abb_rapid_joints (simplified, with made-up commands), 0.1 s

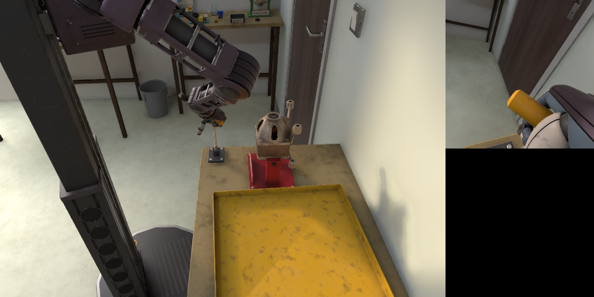R joints 53 17 -124 95 -4 -45 116, 320 66 128, -17 24 -96, 90 43 -6, 51, tips 12 -11 103, 17 26 67, 3 81 106, -8 26 53, -15 24 49. Torso joints 906. Base. Camera 53 -822 767, 26 74 -62, 93 -36 -4
MoveAbsJ [52.7,17.3,-124.3,94.7,-4.5,-44.6,115.5], v10, fine, tool0;
g_MoveTo 51.5;
Set_thumb [11.5,-10.8,103.0];
Set_index [16.6,25.8,67.1];
Set_middle [3.5,80.9,105.6];
Set_ring [-8.1,26.5,52.8];
Set_little [-15.1,23.5,48.6];
Set_torso [905.8];
Set_base [0.0,0.0,0.0];

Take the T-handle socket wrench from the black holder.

MoveAbsJ [52.2,17.1,-124.2,93.9,-4.8,-44.3,115.5], v40, fine, tool0;
g_MoveTo 51.7;
Set_thumb [11.5,-10.9,102.9];
Set_index [16.6,26.3,67.5];
Set_middle [3.4,80.7,105.6];
Set_ring [-9.5,28.9,49.5];
Set_little [-12.9,24.0,48.5];
Set_base [0.0,0.2,0.0];
